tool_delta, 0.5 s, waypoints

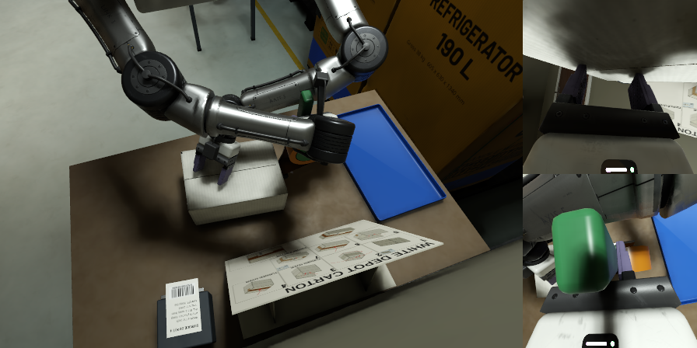R 106 530 437, -16 65 75, 98 -1 21, 22. L -120 670 380, -31 78 -54, 87 1 -50, 67. Base. Camera 808, 2 87 49, 100 -2 0

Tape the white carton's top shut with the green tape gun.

R531498474503500504479 L505500505499501500499 B500500500
